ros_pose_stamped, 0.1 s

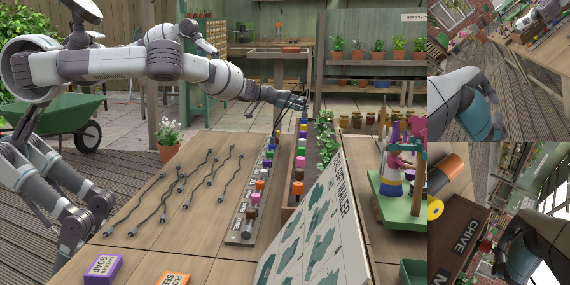R 1028 181 151, 89 -41 -20, 42 91 -2, 0, tips 24 44 134, 27 70 136, 9 56 79. L 528 618 235, 0 0 -100, -98 19 0, 9, tips 24 -37 133, 26 -80 135, 9 -54 93. Base. Camera 1034 -1515 499, -21 94 -28, 98 22 -1
right_pose: {position: {x: 1.0282, y: 0.1810, z: 0.1510}, orientation: {x: 0.159, y: 0.757, z: -0.143, w: 0.617}}
right_gripper: {position: 0.0000}
right_thumb: {thumb_x: 0.0244, thumb_y: 0.0441, thumb_z: 0.1338}
right_index: {index_x: 0.0270, index_y: 0.0702, index_z: 0.1364}
right_middle: {middle_x: 0.0091, middle_y: 0.0555, middle_z: 0.0790}
left_pose: {position: {x: 0.5279, y: 0.6181, z: 0.2353}, orientation: {x: 0.638, y: -0.770, z: -0.001, w: 0.002}}
left_gripper: {position: 0.0095}
left_thumb: {thumb_x: 0.0238, thumb_y: -0.0369, thumb_z: 0.1331}
left_index: {index_x: 0.0260, index_y: -0.0796, index_z: 0.1350}
left_middle: {middle_x: 0.0089, middle_y: -0.0539, middle_z: 0.0932}
base: {forward: 0.0000, left: 0.0000, turn_left: 0.000}

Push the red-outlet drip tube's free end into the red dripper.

right_pose: {position: {x: 1.0287, y: 0.1811, z: 0.1461}, orientation: {x: 0.158, y: 0.758, z: -0.143, w: 0.616}}
right_thumb: {thumb_x: 0.0275, thumb_y: 0.0652, thumb_z: 0.1212}
right_index: {index_x: 0.0325, index_y: 0.0481, index_z: 0.1204}
right_middle: {middle_x: 0.0091, middle_y: 0.0555, middle_z: 0.0789}
left_pose: {position: {x: 0.5291, y: 0.6182, z: 0.2348}, orientation: {x: 0.638, y: -0.770, z: -0.003, w: 0.003}}
left_thumb: {thumb_x: 0.0239, thumb_y: -0.0365, thumb_z: 0.1332}
left_index: {index_x: 0.0256, index_y: -0.0794, index_z: 0.1350}
left_middle: {middle_x: 0.0089, middle_y: -0.0543, middle_z: 0.0925}
